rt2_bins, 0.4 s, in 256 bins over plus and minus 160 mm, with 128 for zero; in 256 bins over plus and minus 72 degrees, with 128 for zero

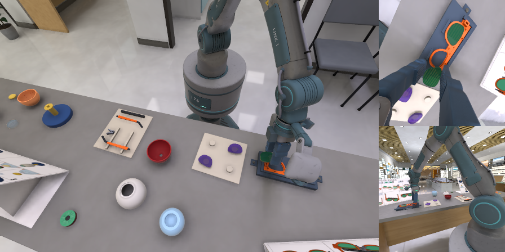R 420 444 70, 20 18 -96, 81 51 27, 35. Base. Camera 761 366 644, -45 -33 -83, -54 84 -5

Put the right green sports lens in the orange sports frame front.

0 128 154 111 121 135 104 182 128 128 128
